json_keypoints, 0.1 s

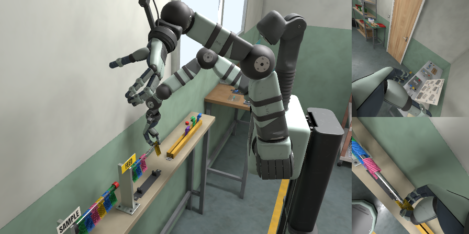R 523 -139 1019, -53 15 -84, 81 -22 -55, 16, tips 13 26 104, 20 54 105, 6 54 105, -8 36 47. L 441 420 1549, 79 44 -43, 60 -71 36, 81, tips 13 10 103, 18 -89 104, 3 -89 105, -11 -90 102. Base. Camera 226 963 1774, 16 -86 -48, -98 -19 1
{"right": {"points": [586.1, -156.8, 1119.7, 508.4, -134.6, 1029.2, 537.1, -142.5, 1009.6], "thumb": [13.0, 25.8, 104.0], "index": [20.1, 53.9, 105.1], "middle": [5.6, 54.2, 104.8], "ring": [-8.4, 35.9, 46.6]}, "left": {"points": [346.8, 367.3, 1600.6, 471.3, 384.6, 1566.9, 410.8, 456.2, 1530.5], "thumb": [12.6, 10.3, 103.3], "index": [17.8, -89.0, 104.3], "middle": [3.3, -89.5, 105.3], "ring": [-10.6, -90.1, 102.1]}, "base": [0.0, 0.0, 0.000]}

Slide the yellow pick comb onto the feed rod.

{"right": {"points": [588.8, -152.2, 1118.8, 515.3, -131.0, 1025.8, 531.7, -135.5, 1014.0], "thumb": [13.6, 34.4, 101.6], "index": [18.8, 48.9, 103.4], "middle": [5.3, 50.3, 103.4], "ring": [-8.3, 35.4, 46.9]}, "left": {"points": [346.7, 367.3, 1600.5, 471.2, 384.7, 1566.9, 410.7, 456.3, 1530.5]}, "base": [0.1, 0.0, 0.000]}
